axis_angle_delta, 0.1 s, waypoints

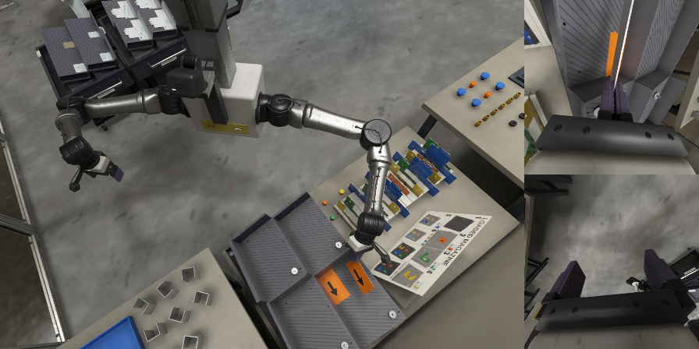R 420 -361 451, 0 0 -100, 0 -100 0, 94. L 522 591 219, 52 -13 -84, 46 -78 41, 1. Base. Camera 779 378 1385, -42 -15 -89, -18 98 -8

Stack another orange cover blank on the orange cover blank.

right position: 0.0 -0.1 0.0
left position: 4.4 -2.0 -3.4; rotation: -0.20 -0.96 -0.21 0.9; gripper: 0.0
base: -0.1 0.0 0.0
